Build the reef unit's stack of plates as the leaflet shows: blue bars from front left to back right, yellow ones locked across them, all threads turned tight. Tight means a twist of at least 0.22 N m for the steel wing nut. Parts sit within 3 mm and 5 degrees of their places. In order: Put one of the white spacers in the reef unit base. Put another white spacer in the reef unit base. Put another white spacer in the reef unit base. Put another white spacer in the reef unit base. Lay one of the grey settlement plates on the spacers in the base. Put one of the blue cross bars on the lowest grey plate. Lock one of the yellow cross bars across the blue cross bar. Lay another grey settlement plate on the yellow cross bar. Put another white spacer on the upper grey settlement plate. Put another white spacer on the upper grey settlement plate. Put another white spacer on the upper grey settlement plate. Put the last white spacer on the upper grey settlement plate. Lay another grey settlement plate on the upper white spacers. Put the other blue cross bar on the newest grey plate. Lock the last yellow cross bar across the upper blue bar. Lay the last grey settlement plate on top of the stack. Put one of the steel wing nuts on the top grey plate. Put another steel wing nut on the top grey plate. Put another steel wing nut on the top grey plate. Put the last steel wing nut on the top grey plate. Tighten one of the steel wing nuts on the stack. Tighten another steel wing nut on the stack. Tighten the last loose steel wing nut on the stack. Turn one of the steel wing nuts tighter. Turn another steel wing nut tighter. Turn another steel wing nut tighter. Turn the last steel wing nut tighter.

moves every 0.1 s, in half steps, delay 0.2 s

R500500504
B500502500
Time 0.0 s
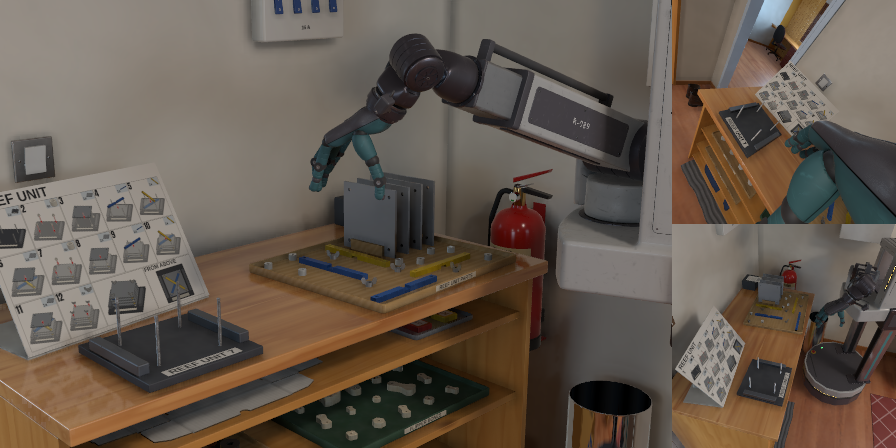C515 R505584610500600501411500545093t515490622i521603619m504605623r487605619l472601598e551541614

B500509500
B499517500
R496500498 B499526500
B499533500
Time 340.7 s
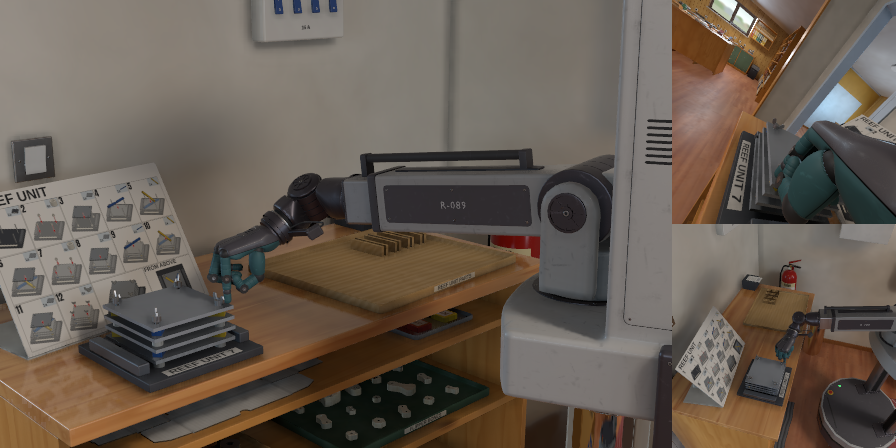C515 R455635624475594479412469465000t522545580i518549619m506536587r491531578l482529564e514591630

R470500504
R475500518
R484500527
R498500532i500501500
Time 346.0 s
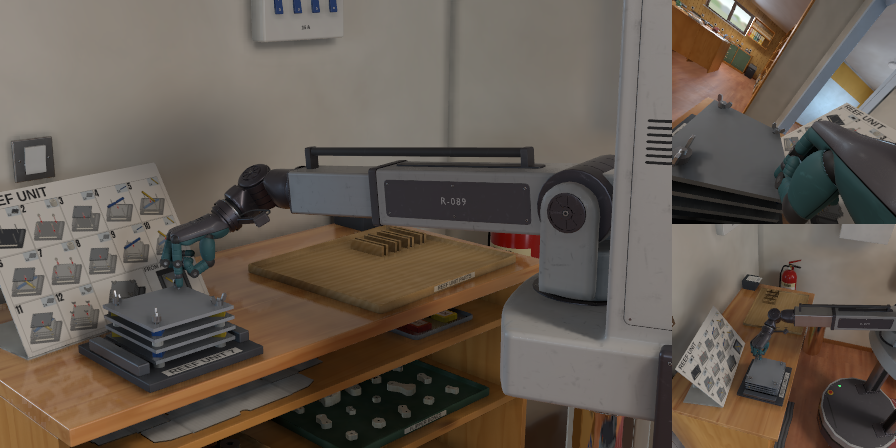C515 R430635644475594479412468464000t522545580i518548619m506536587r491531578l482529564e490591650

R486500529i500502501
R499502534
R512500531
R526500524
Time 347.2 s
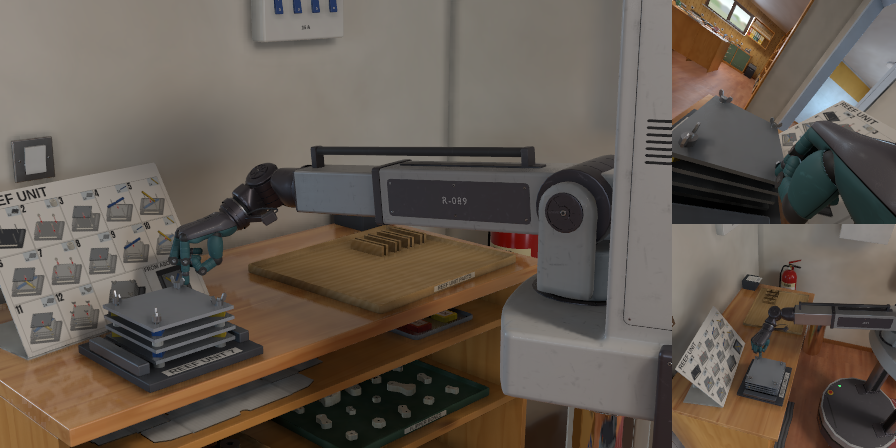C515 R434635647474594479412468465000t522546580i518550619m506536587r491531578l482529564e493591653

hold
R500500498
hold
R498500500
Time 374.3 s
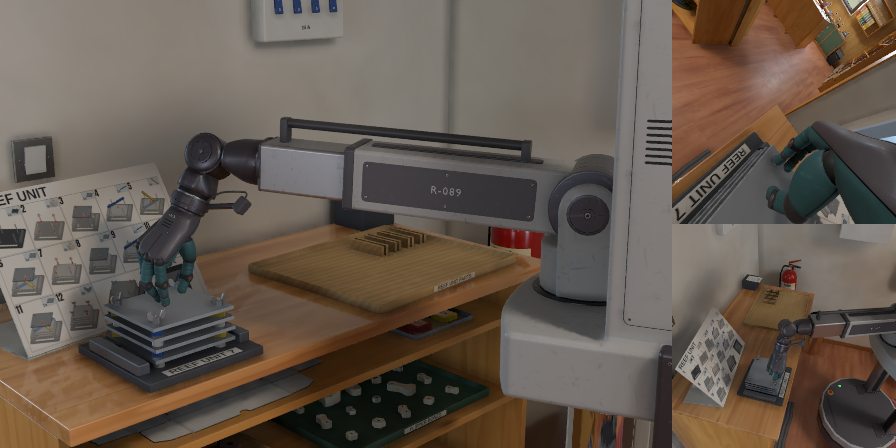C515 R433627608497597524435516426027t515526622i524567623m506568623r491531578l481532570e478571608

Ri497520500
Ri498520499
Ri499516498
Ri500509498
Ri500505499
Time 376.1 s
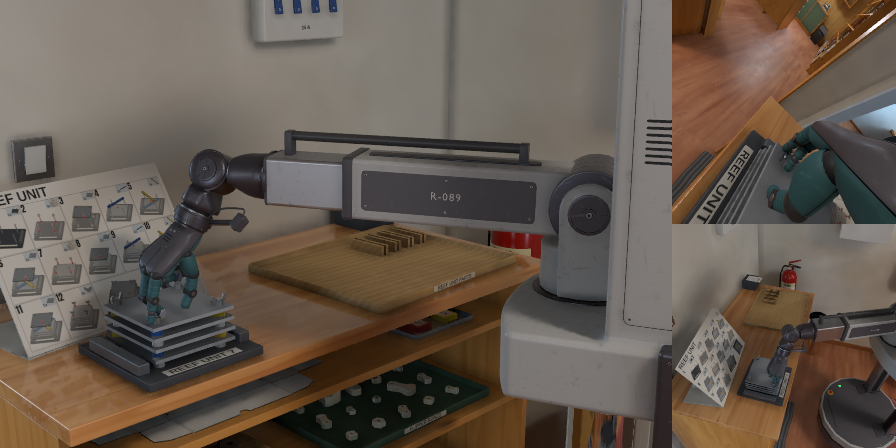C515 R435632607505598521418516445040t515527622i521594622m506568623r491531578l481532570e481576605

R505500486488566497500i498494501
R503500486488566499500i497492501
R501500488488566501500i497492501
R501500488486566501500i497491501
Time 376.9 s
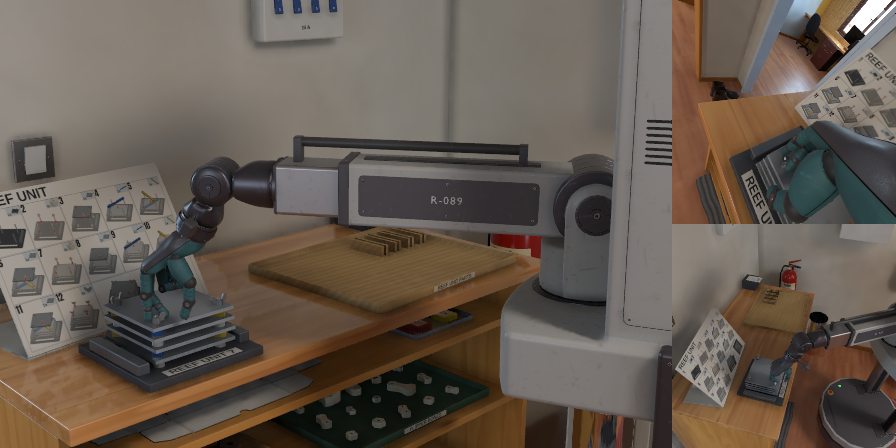C515 R435632600513599491409515537037t515527622i520589623m506567622r491531578l481532570e484576591

R497500490489568507500i500497500
R495500490493568508500i501500500
R493500489495568508500i501504499
R491500491495568508500i500508498
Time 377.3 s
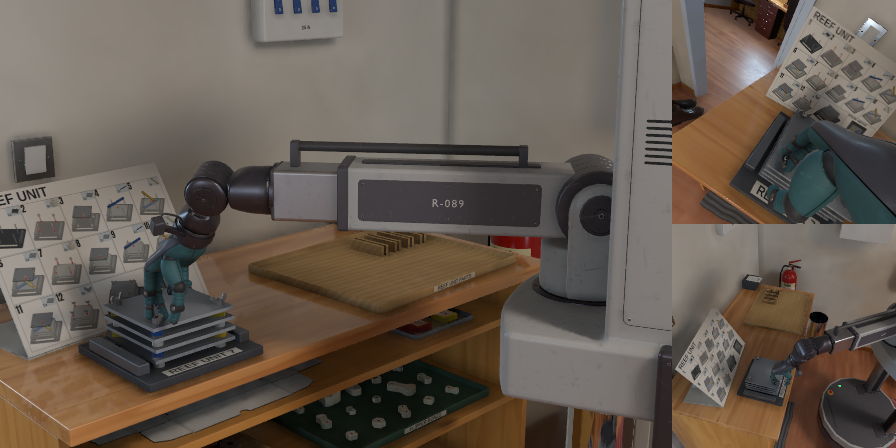C515 R433632597501598480433515572037t515527622i521589623m506567622r491531578l481532570e483577583

R490500493496562506500i498510497
R494500498498538504500i497510497
Ri496505498
Ri496492502
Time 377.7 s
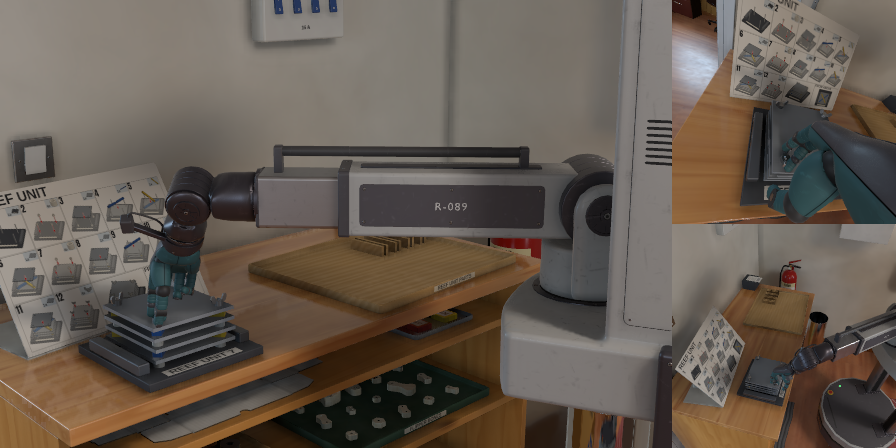C515 R430632595485597481477515596041t515527622i522597621m506568623r491531578l481532570e477577575

Ri498492502
hold
R502502498500506500500i499496501
R498502498500530502500
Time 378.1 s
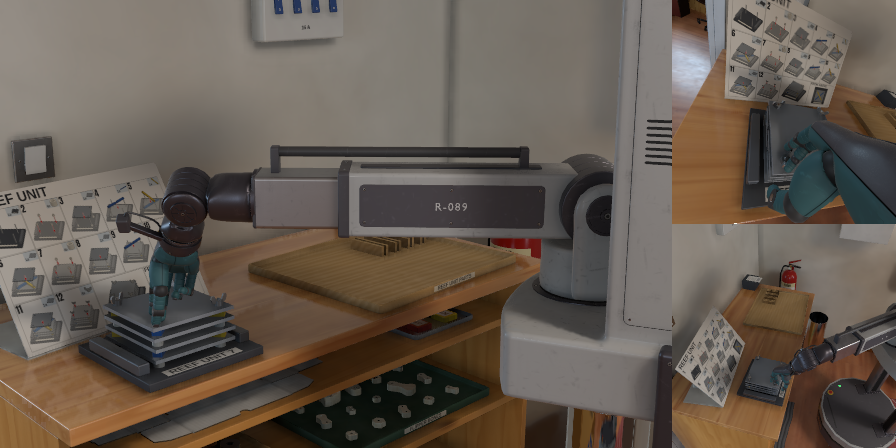C515 R429632596484597481479515597041t515527622i519598621m506567622r491531578l481532570e476577575

R490502495500554502500i498498500
R486502497498566502500
R486502499498570500500
R486500501498570498500
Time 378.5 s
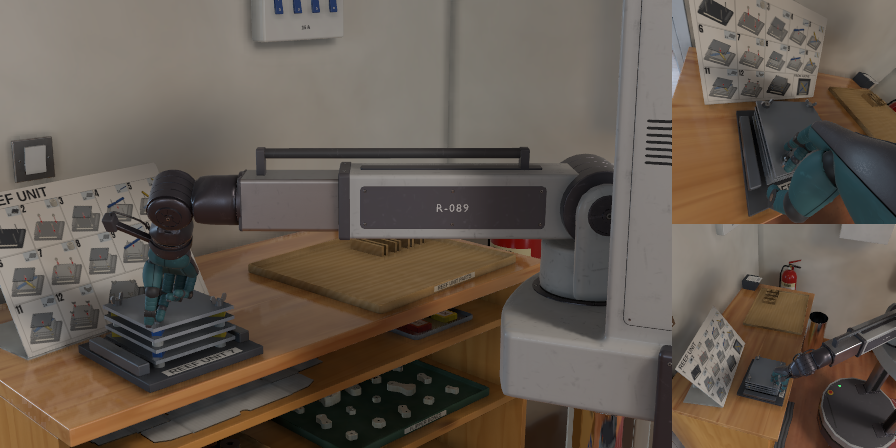C515 R428632596479597486500515599041t515527622i520598621m506567622r491531578l481532570e471578572

R486500503498568498500
R485500507496568496500i499494501
R487500511494568494500
R487500513492568493500
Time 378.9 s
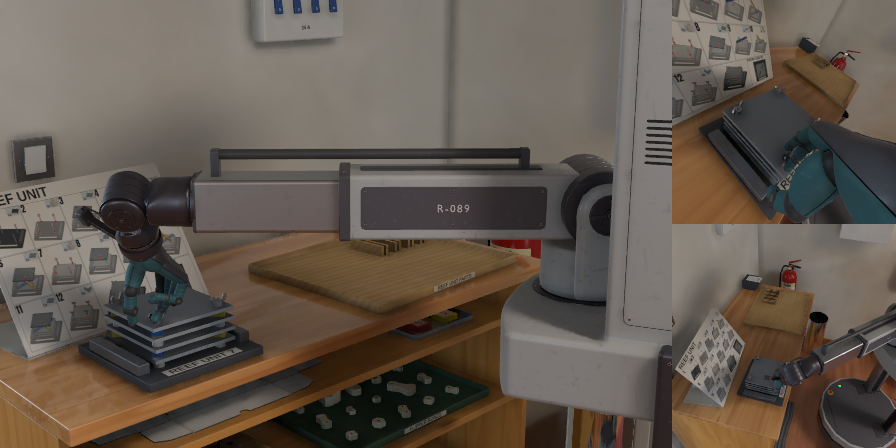C515 R424632597475597499556515582042t515527622i519598620m506568622r491531578l481532570e455577569

R489500513492564495500i498496501
R495500508494538498500
hold
R504500500498502500500i499497501
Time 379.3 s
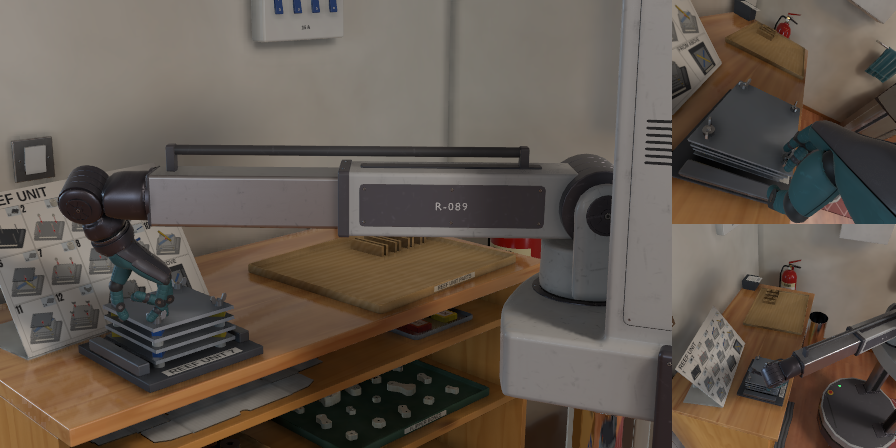C515 R421632600480598505588515546040t515527622i519595621m506568623r491531578l481532570e439576576

hold
hold
R504502494504480502500
R507500490506464502500
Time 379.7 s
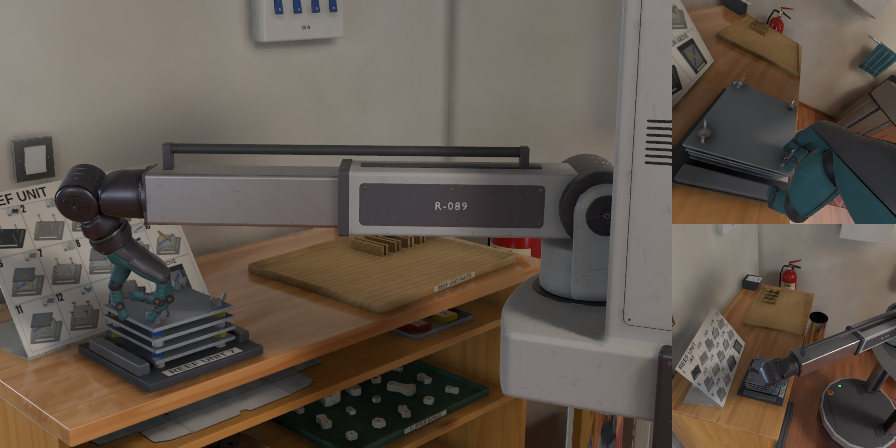C515 R421632600480598505589516543040t515527622i519595621m506568623r491531578l481532570e437576578

R507494492504472502500
R504484498i499498500
R504470502500492500500
R506462504500484498500
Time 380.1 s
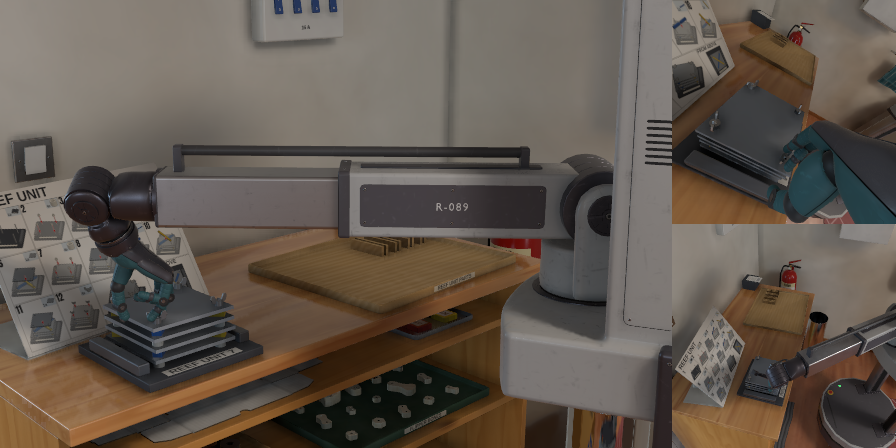C515 R422631598479598504579515559039t515527622i519593622m506568623r491531578l481532570e442576574

R508472507500458496500
R509488511498430494500
R513498511499412492500
R513502513501406490500
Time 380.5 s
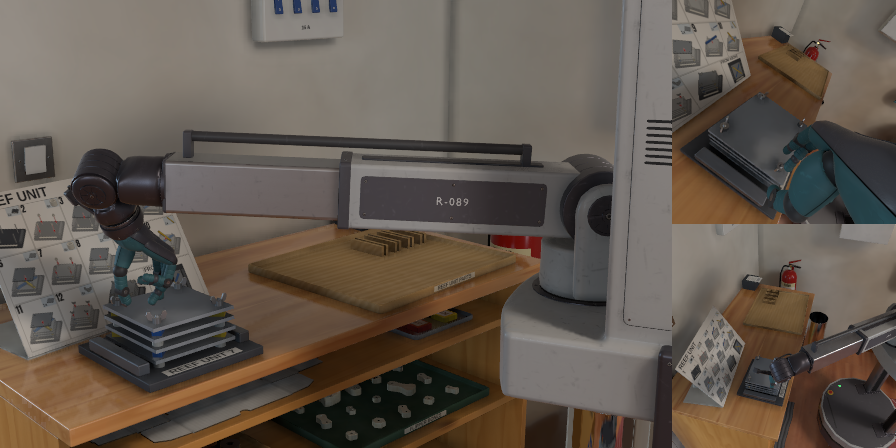C515 R422625599480598500569514571038t515527622i518591622m506569623r491531578l481532570e445570573

R511502513501406490500
R511502511499404490500
R513500511499402492500
R513500511501404492500
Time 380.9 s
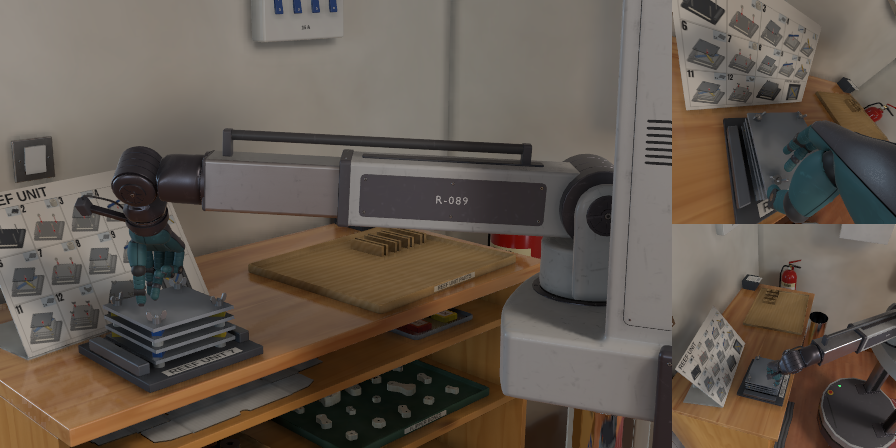C515 R424625601493599489509512599038t515527622i518591622m506569623r491531578l481532570e459571575

R511500509503404492500
R511502509504404494500
R513502509506404498500
R515504509508402501500
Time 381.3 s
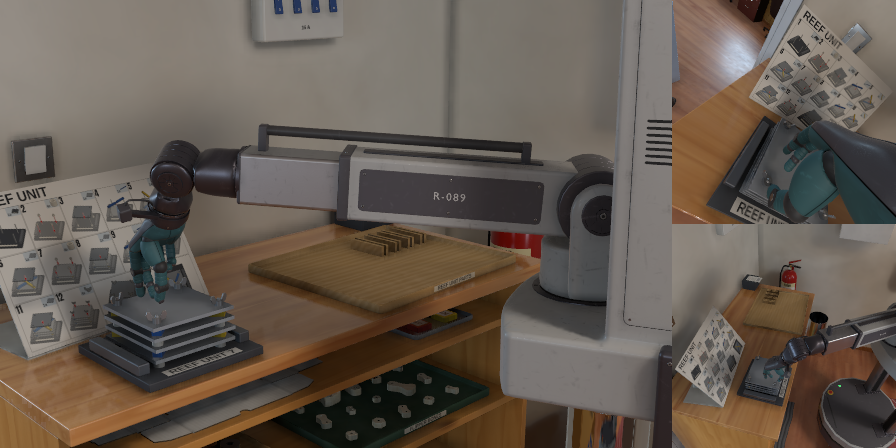C515 R427625603511599491435514574038t515527622i518591622m506569623r491531578l481532570e471570583

R516504507510402501500
R516504507512404501500
R516504507510404501500
R515504509508404501500
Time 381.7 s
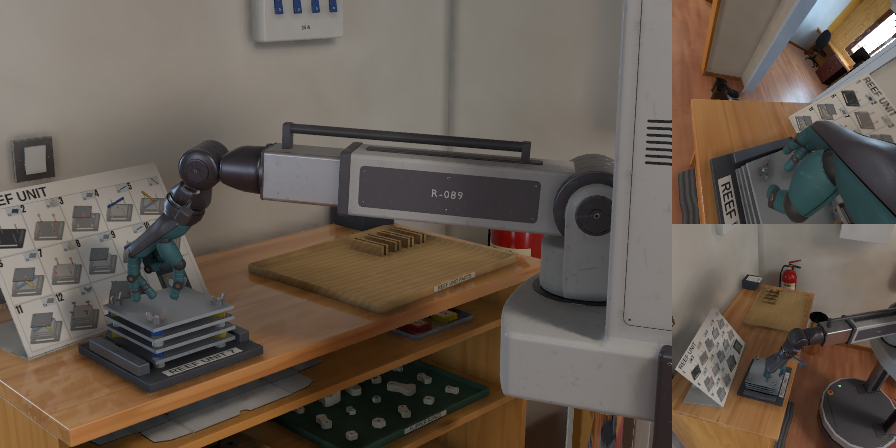C515 R430626605514599508401513512038t515527622i518591622m506569623r491531578l481532570e480571592

R515504509508412501500
R514504507508422501500
R512506505506440500500
R508510505502462500500
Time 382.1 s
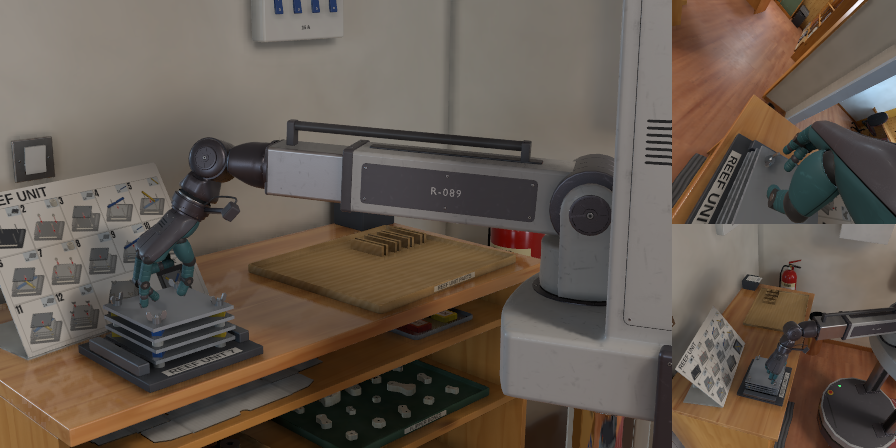C515 R433627608503598522416514448038t515527622i518591622m506569623r491531578l481532570e481572603

R506506502500482500500
R504502500500494500500
R502500500
hold
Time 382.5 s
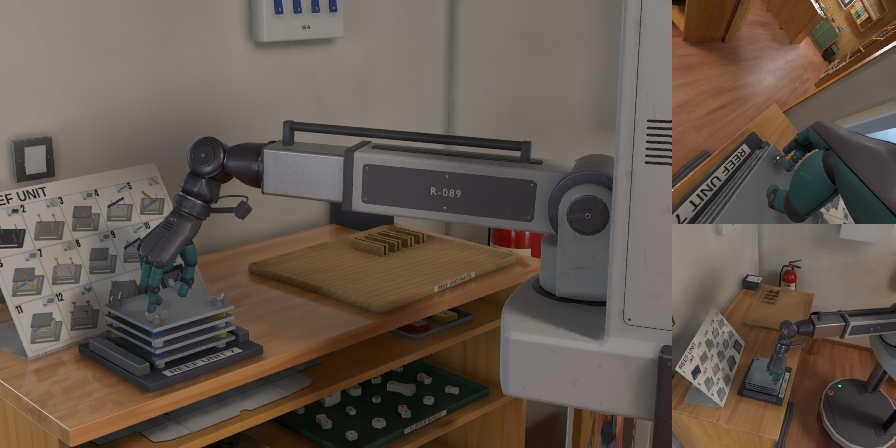C515 R434628608497597524432515429038t515527622i518591622m506569623r491531578l481532570e480572608

R502502500500504500500
R506508494498526496500
R509516489496544494500
R507520490496534498500
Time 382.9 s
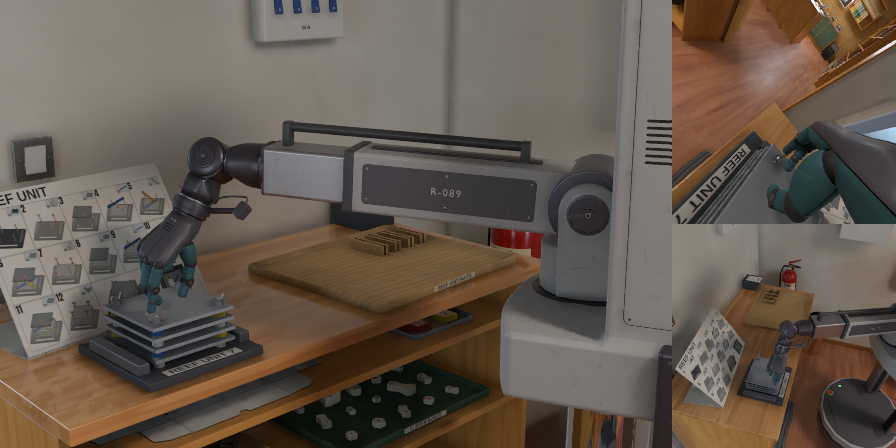C515 R434628608498597524429516431038t515527622i518591622m506569623r491531578l481532570e479573608

R504518496498518500500
R504510494496530498500
R505504488492554495500
R505502486490566497500
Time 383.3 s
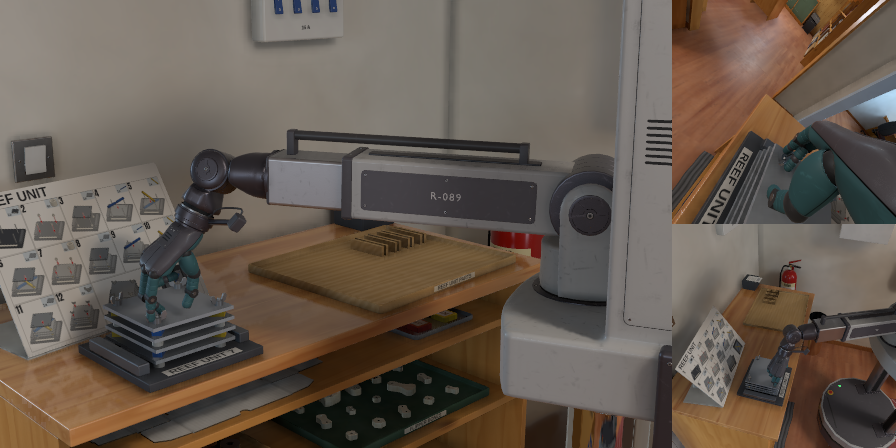C515 R435632606505598522417516447038t515527622i518592622m506569623r491531578l481532570e481576603

R503500486488568497500
R501500486486566499500
R501500486486568501500
R499500486488568503500
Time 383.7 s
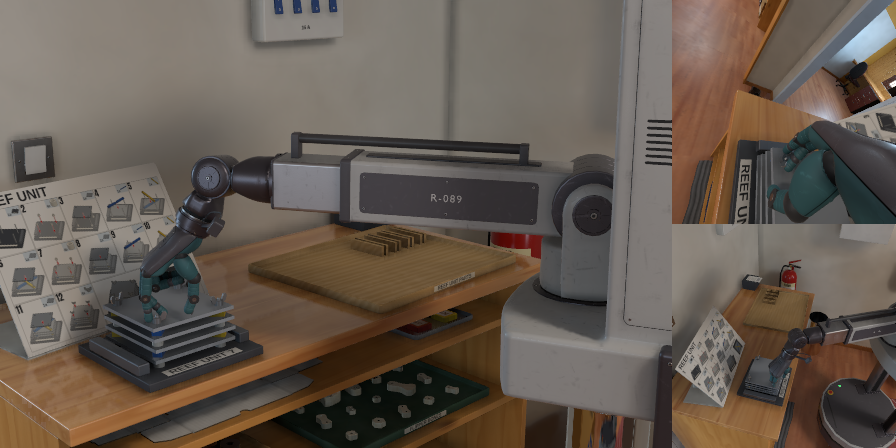C515 R436632603515598509402517488038t515527622i519592622m506568623r491531578l481532570e483576597

R497500488488568503500
R497500488488568505500
R495500488487568507500
R493500489489568507500
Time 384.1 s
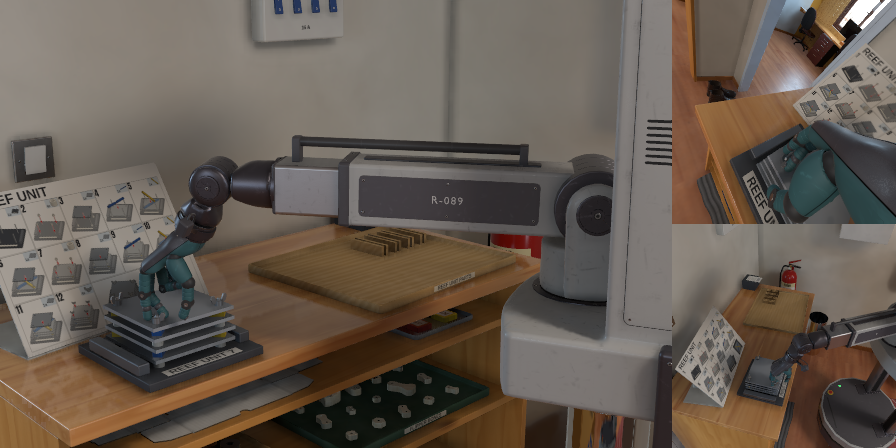C515 R435632599513599490411516542038t515527622i519592622m506568622r491531578l481532570e484576590

R493500491491564507500
R496500494496540506500
hold
R502500500500502500500
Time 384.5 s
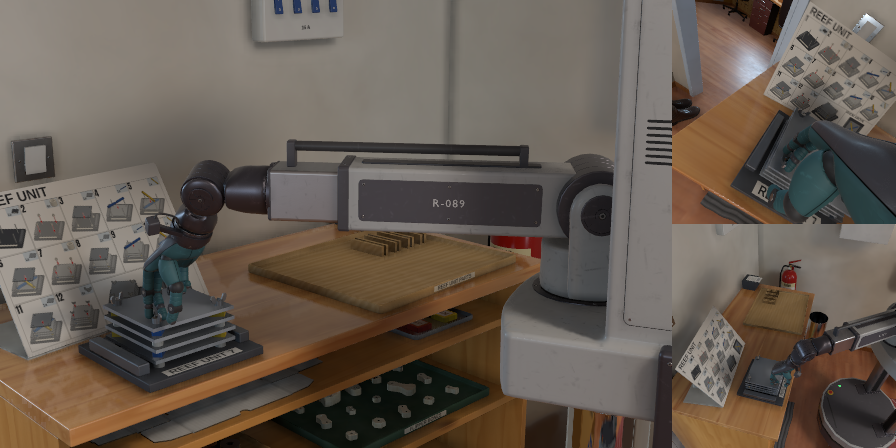C515 R432632597501598480436516575038t515527622i519592622m506568622r491531578l481532570e482577583

hold
R502500500500504502500
R498500498498528504500
R492502493496556506500
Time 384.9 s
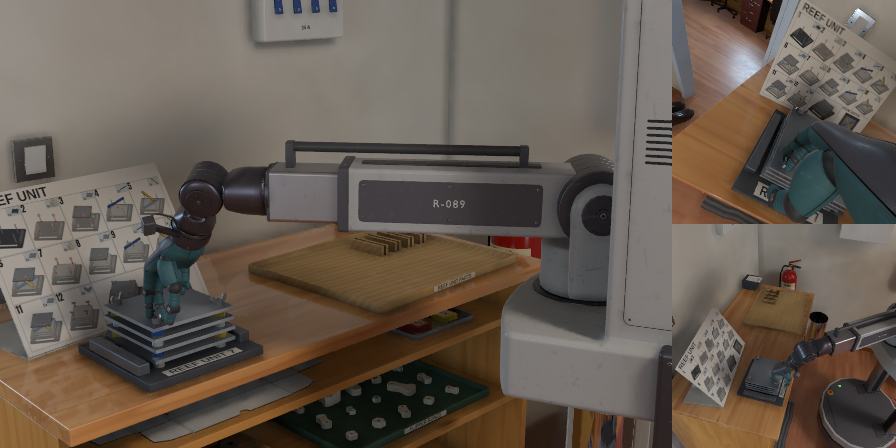C515 R432632597499598480441516579038t515527622i519592622m506568622r491531578l481532570e481577581

R488502493497568508500
R488500495500568506500i499499500
R486500497500568504500
R486500499500568504500
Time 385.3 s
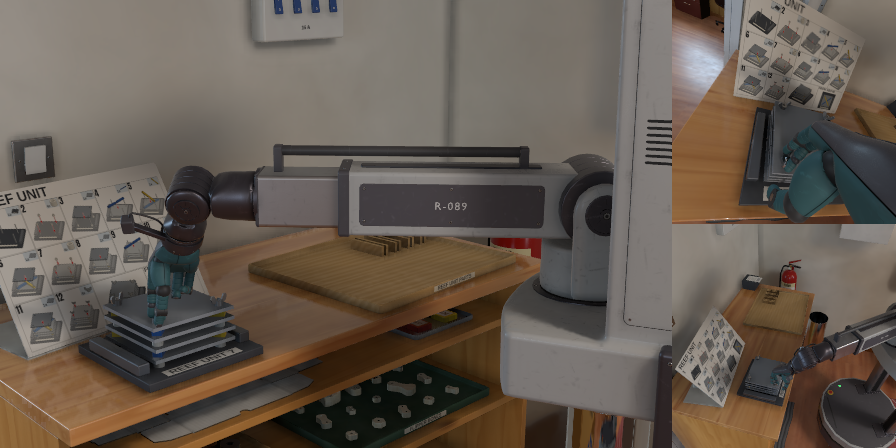C515 R429632595486597481476515596038t515527622i519592622m506568622r491531578l481532570e477577576

R486500501500568502500
R486500503500570500500
R486500505498568498500
R485500507498564496500
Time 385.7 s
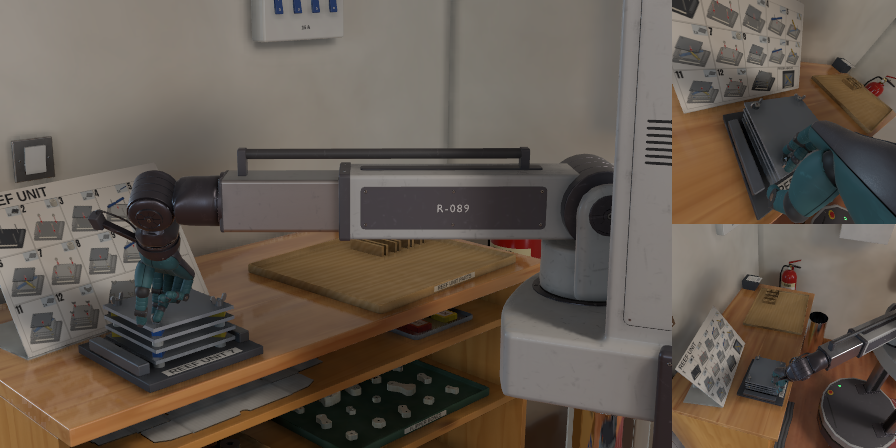C515 R425632596476597491527515595038t515527622i519591622m506568622r491531578l481532570e465577570

R492500505498540496500
hold
hold
hold
